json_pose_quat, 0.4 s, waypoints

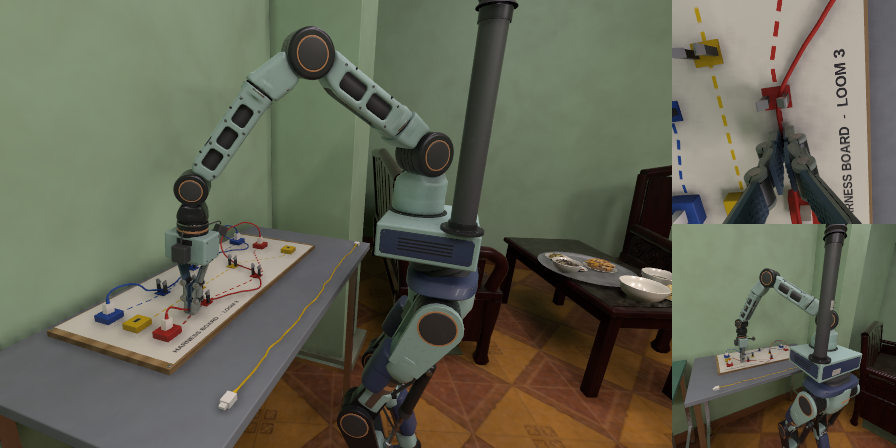R 481 330 35, 10 0 -99, -99 -14 -10, 3. Base. Camera -54 883 456, 31 -90 -29, -94 -34 4
{"arm": {"position": [0.481, 0.330, 0.035], "rotation": [0.035, -0.753, 0.655, -0.038], "gripper": 0.003}, "base": [0.000, 0.000, 0.000]}

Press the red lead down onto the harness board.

{"arm": {"position": [0.480, 0.328, 0.034], "gripper": 0.022}}
